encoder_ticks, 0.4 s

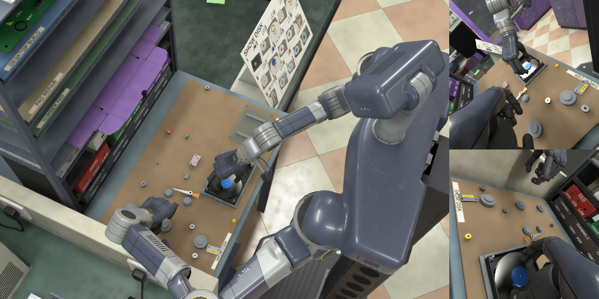R joints 45 26 -98 108 14 -67 21, 376 22 918, 0 -1 -100, 76 65 0, 45, tips 15 16 124, 23 78 125, 6 74 125, -10 40 62, -22 39 57. L joints 56 78 -99 72 119 -76 -91, 469 247 985, 0 0 -100, 18 98 0, 21, tips 17 -21 107, 17 -72 108, 6 -44 74, -10 -41 66, -22 -39 59. Torso joints 693. Base. Camera 129 654 2359, 18 -45 -88, -91 -42 3
2556,2349,929,3272,2202,1280,2285,45,15,16,124,23,78,125,6,74,125,-10,40,62,-22,39,57,2683,2932,925,2865,3398,1184,1013,21,17,-21,107,17,-72,108,6,-44,74,-10,-41,66,-22,-39,59,693,0,0,2048

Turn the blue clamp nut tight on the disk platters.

2504,2557,943,3178,2671,1409,1844,26,16,33,122,23,71,124,6,67,123,-10,40,62,-21,39,56,2684,2932,924,2867,3398,1185,1013,21,17,-22,107,16,-72,108,6,-44,74,-10,-41,66,-21,-39,59,692,0,0,2048
